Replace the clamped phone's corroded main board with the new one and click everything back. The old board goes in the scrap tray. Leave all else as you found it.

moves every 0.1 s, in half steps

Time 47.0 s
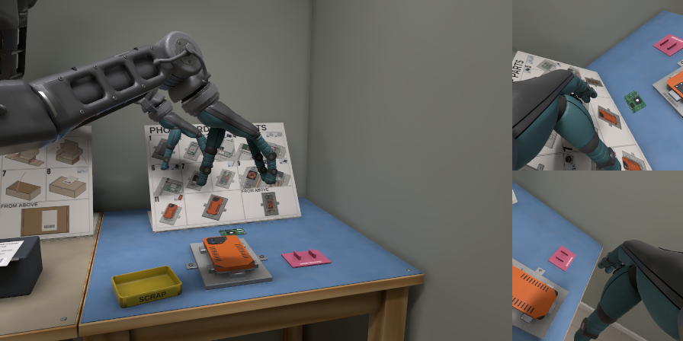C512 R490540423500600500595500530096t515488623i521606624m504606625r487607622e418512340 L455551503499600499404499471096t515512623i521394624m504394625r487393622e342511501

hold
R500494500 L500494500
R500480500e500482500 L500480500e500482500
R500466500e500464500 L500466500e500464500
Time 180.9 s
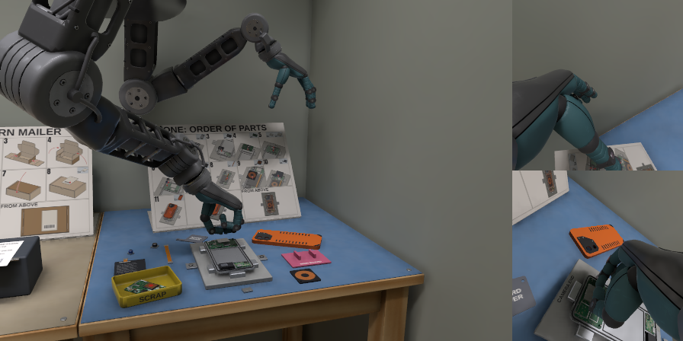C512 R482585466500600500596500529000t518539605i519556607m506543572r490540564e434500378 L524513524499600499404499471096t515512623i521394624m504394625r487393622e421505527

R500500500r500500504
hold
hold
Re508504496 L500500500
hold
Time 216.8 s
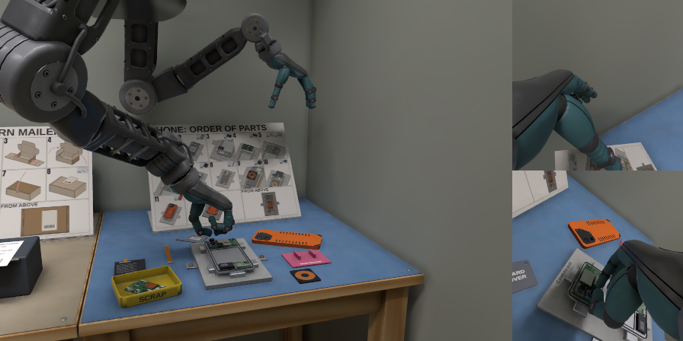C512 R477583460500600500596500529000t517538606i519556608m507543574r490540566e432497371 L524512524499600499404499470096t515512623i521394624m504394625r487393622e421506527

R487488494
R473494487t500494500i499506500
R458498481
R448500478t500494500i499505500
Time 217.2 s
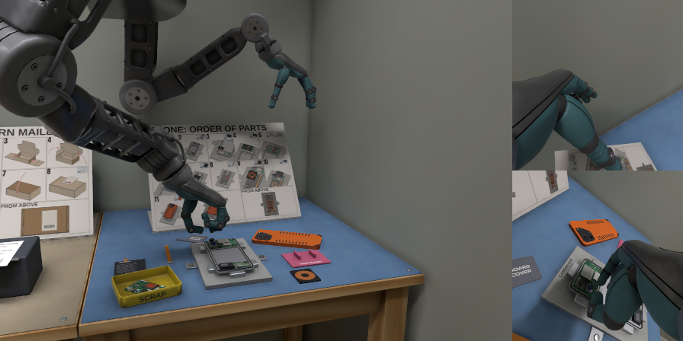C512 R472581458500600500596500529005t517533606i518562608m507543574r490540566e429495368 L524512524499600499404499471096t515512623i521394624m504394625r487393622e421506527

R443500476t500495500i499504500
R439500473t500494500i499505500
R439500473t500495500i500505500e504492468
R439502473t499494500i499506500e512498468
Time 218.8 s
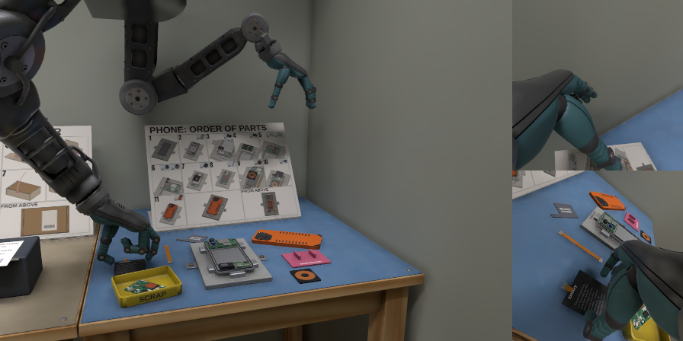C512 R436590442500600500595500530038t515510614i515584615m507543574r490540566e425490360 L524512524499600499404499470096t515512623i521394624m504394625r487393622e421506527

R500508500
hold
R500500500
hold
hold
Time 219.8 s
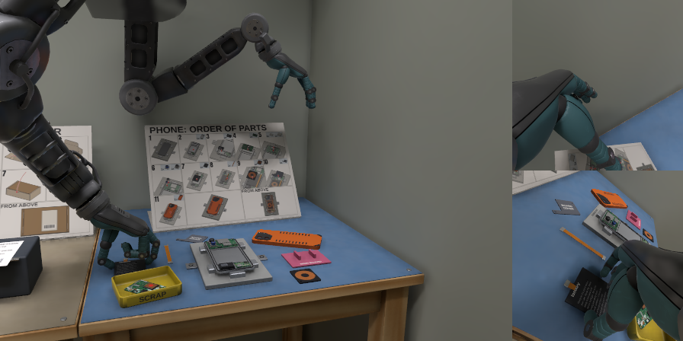C512 R436592442500600500595500530038t515510614i515584615m507543574r490540566e426491361 L524513524499600499404499470096t515512623i521394624m504394625r487393622e421506527

R500506500t500504500i500496500m500500499
R501506498t500502497i500497495m499500500
R501506498t500502500i500498500
R500506500t500504499i500496499m500500499r500500498
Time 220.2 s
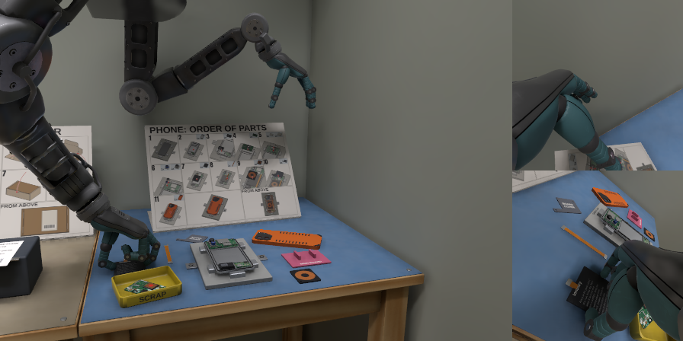C512 R436593442500600500595500530034t515513612i515581612m506543574r490540566e426491362 L524512524499600499404499470096t515512623i521394624m504394625r487393622e421506527

R500504500t500505500i500495501m501500497r500500497
Rt501507499i501494499
Ri501493499m500500497r500500497
Rt501508498m500500497r500500497
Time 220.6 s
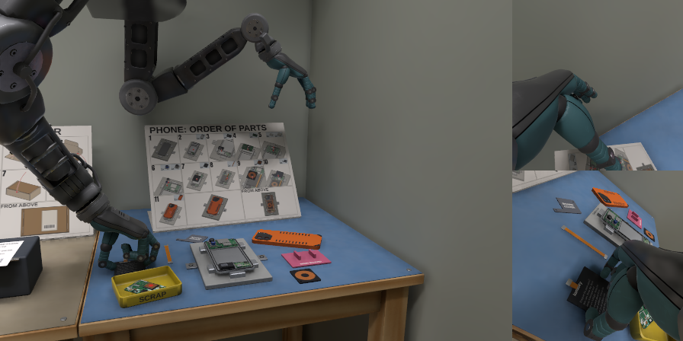C512 R436593442500600500595500530034t515513612i515580613m507544571r490540563e426491362 L524513524499600499404499470096t515512623i521394624m504394625r487393622e421506527

Ri501492498m500500497
Rt500509498i501491498m500500497r500501498
R500502500t500510498m500500497r500501498
R500498500t501511498i502490498m500500497r500501498
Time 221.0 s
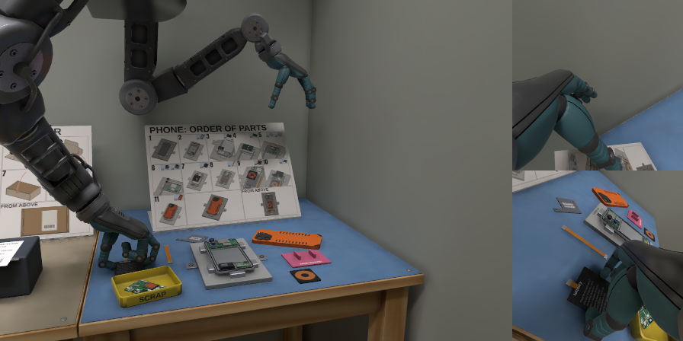C512 R436593442500600500595500530033t515513611i515580612m507544566r490541559e426491362 L524513524499600499404499470096t515512623i521394624m504394625r487393622e421506527

R500496500
R500486500t501512498i502489498m500501498r500501498
R503470499
R516456501
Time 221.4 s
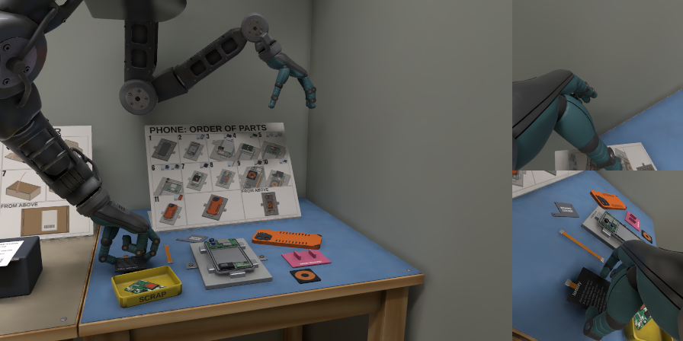C512 R436589442500600500595500530033t515514611i516580613m507545564r490542557e425490360 L524512524499600499404499471096t515512623i521394624m504394625r487393622e421506527

R538448506i501488497m500501499r500501499
R568454511
R592472514
R610490515
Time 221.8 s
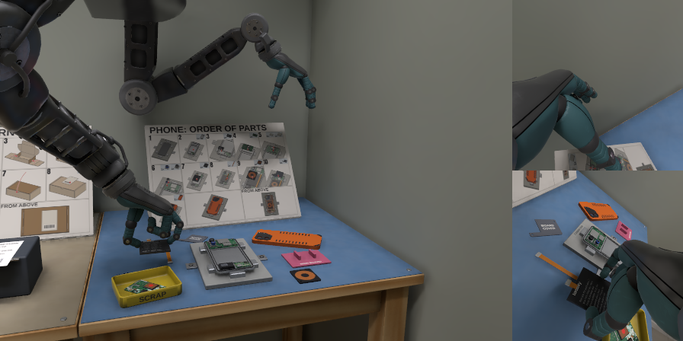C512 R451581444500600500595500530033t515514611i515580613m507545563r490543556e426488356 L523513524499600499404499471096t515512623i521394624m504394625r487393622e421506527

R616498517
R616500517e539530508
R614500517e545532512
R607504514
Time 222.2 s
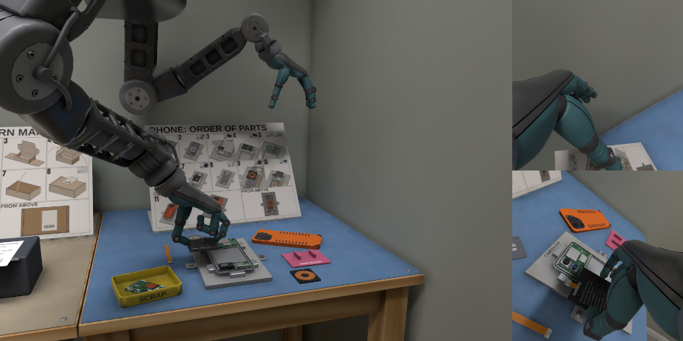C512 R475581448500600500595500530033t515514611i515580613m507545563r490543556e434494358 L524512524499600500404499470096t515512623i521394624m504394625r487393622e421506527

R591510511
R560516508
R530522505
R508522500
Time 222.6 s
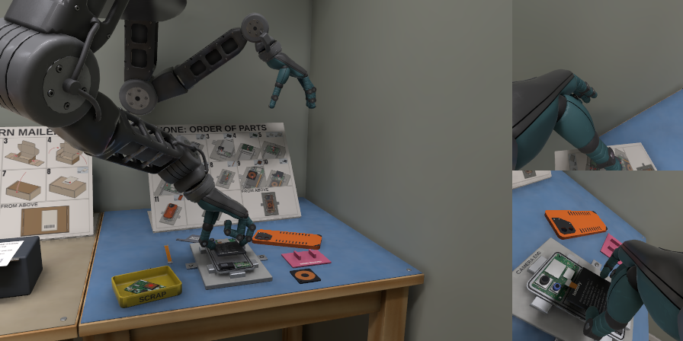C512 R486585449500600500595500530033t515514611i515580613m507545563r490543556e439498361 L524513524499600500404499470096t515512623i521394624m504394625r487393622e421506527

hold
hold
hold
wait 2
R500502500
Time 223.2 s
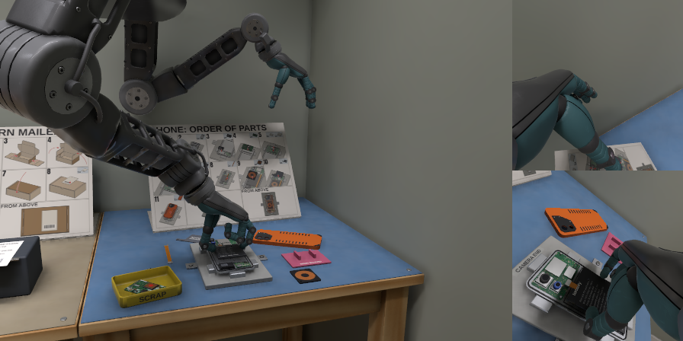C512 R486586449500600500595500530033t515514611i515580613m507545563r490543556e440499361 L524513524499600499404499471096t515512623i521394624m504394625r487393622e421506527

hold
R501504498
hold
R500504500
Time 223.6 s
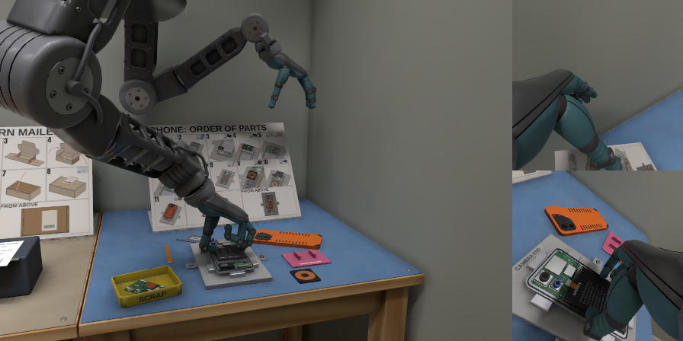C512 R486586449500600500595500530033t515514611i515580613m507545563r490543556e440499361 L524513524499600499404499470096t515512623i521394624m504394625r487393622e421506527

R499504502
R500508500
R500510500
R500512500
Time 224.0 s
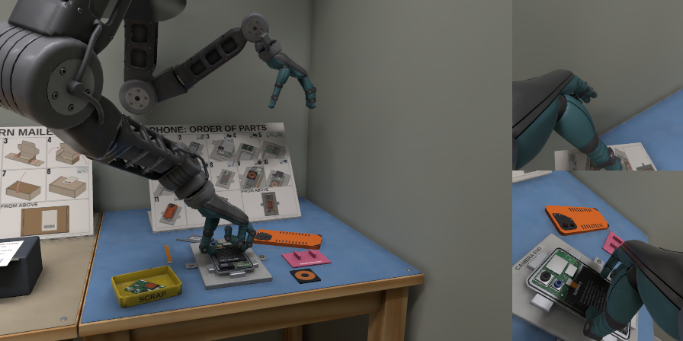C512 R486587449500600500595500530033t515514611i515579612m507545563r490543556e440499362 L524512524499600499404499471096t515512623i521394624m504394625r487393622e421506527

R500516500
R501516498
R500516500
R498510499
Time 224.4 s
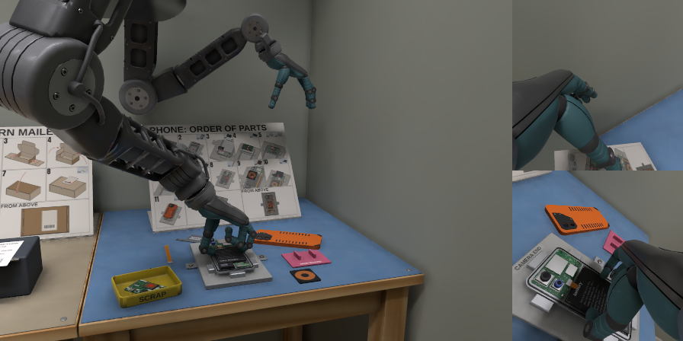C512 R486588449500600500595500530034t515512610i515578611m507545563r490543556e440499362 L524513524499600499404499470096t515512623i521394624m504394625r487393622e421505527

R498502499
R497496497
R499492497
R498492499
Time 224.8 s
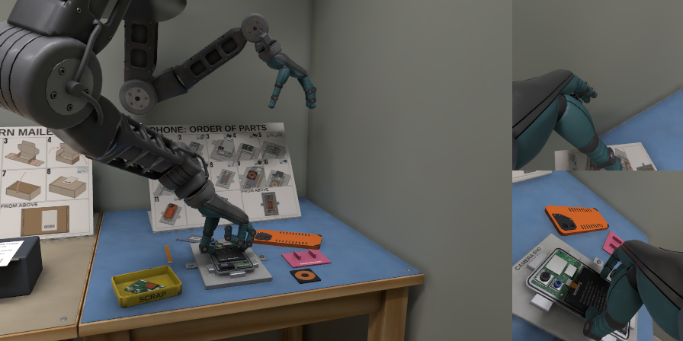C512 R486587449500600500595500530033t515514611i516579612m507545563r490543556e440499361 L524513524499600499404499470096t515512623i521394624m504394625r487393622e421506527

hold
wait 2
R502500501
L500500500
hold
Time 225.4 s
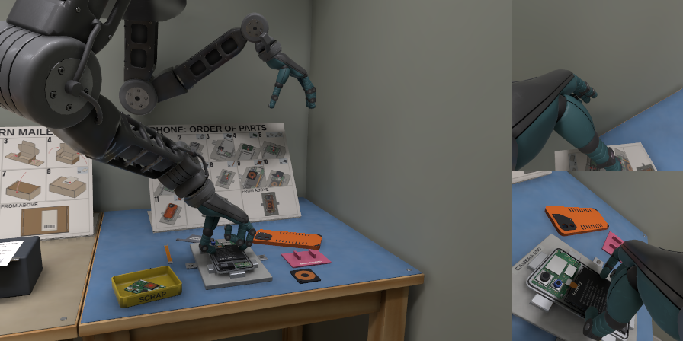C512 R486587449500600500595500530033t516514611i516579612m507545563r490543556e440499361 L524512524499600499404499470096t515512623i521394624m504394625r487393622e421506527

Rt500509498i501491498
R500498500t500503499i500497499
R500496500t500499502i500501502
R500494500t500498503i500502503
R500494500
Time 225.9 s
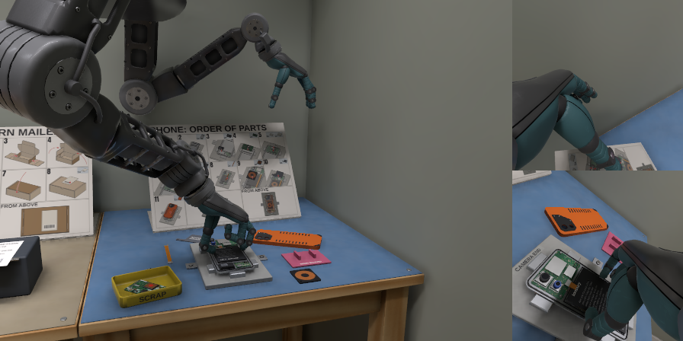C512 R486586449500600500595500530035t516513613i515580614m507545563r490543556e440499361 L524512524499600499404499471096t515512623i521394624m504394625r487393622e421506527

R501500498i500502501m500499504r500499503
R502506494t500499500m500498507r500499505
R502510492i500502500m500498508r500499505
R502510492m500500506r500499505
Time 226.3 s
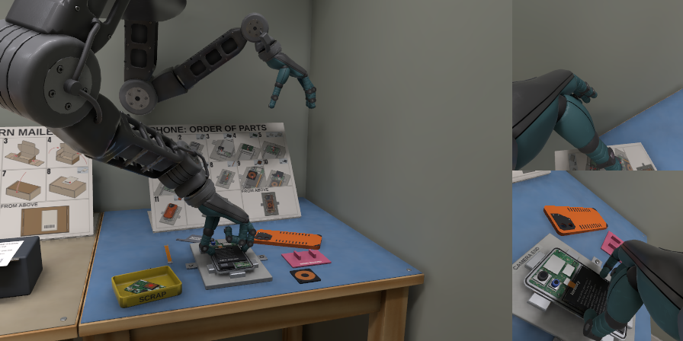C512 R486587448500600500595500530036t516511614i515582615m507543570r490542561e440499361 L524512524499600499404499470096t515512623i521394624m504394625r487393622e421506527

Rm500500504r500499504
Rt499499500r500499503
Rt499502500i499499500r500499502
Rt500505499i500495499m500500499r500499500
R501504498m500500497r500500498
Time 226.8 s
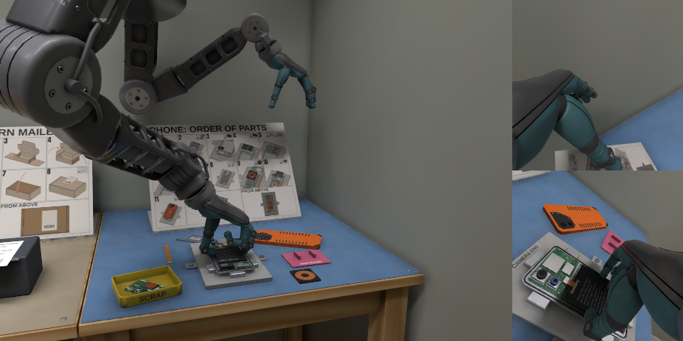C512 R486587448500600500595500530035t516512614i515582614m507543573r490540565e440499361 L524512524499600499404499470096t515512623i521394624m504394625r487393622e421506527

R501506498
R501508498m500500497r500501498
R501512498t500505500r500501498
R501516498
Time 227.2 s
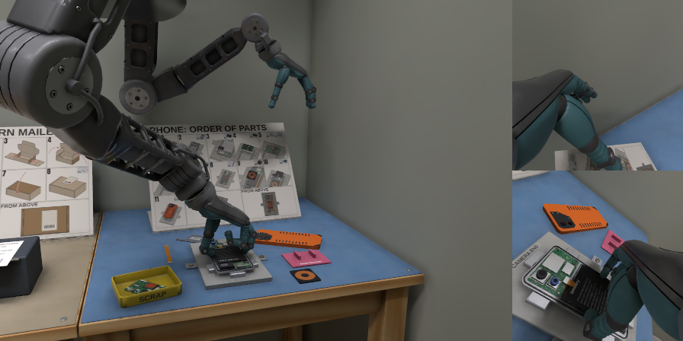C512 R486588448500600500595500530036t515511613i515581614m507543570r490541562e440499361 L524512524499600499404499471096t515512623i521394624m504394625r487393622e421506527

R501522498
R501526498
R501530498
hold
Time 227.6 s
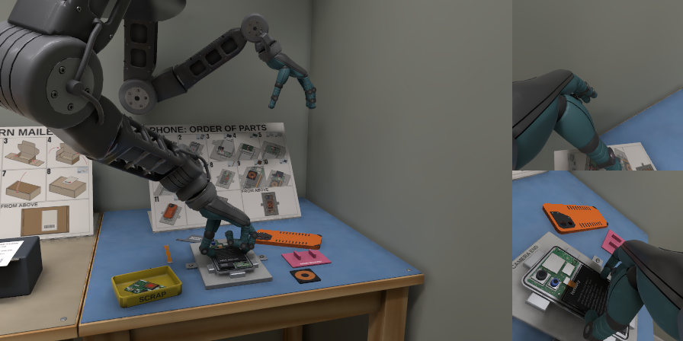C512 R487588448500600500596500530037t515510612i515580612m507543570r490541561e440499361 L523513524499600499404499471096t515512623i521394624m504394625r487393622e421505527

R499524497
R497514497e507504498
R497504497e506502494
R497496497
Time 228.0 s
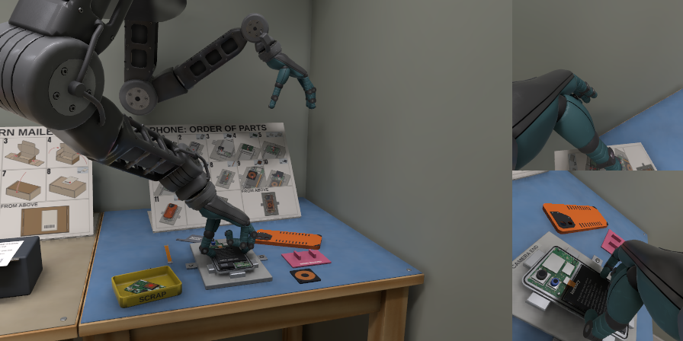C512 R486588448500600500596500530036t515511613i515581614m507543570r490541561e441499361 L524513524499600499404499471096t515512623i521394624m504394625r487393622e421506527

R499496497
Rt500505499i501495499m500500499
Ri501496499
Rt500504499i500496499
Rt500505499i500495499r500500499
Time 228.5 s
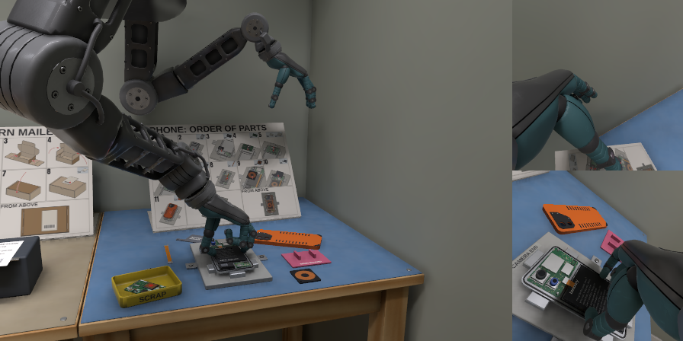C512 R486587448500600500595500530033t516513613i516580613m507543569r490541561e441499360 L524512524499600499404499471096t515512623i521394624m504394625r487393622e421506527

R498506499t500506499m500500499r500500498
R499510497t500507499i501494499m500501498
R499510497t500508498i501493498r500500498
Rt500509498i501491498m500501498
